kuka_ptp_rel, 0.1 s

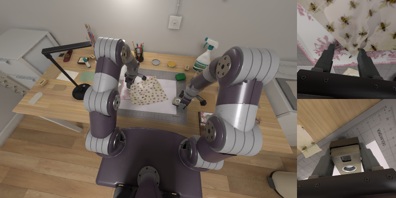R joints 0 11 29 117 8 22 -74, 364 -176 43, 2 5 -100, -92 39 0, 56. L joints -4 40 9 98 -26 32 99, 499 211 23, 8 23 -97, -96 29 -1, 52. Torso joints 575. Base. Camera 9 8 684, 49 6 -87, 13 -99 0

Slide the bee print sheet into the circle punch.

R: GRIP(45.9)
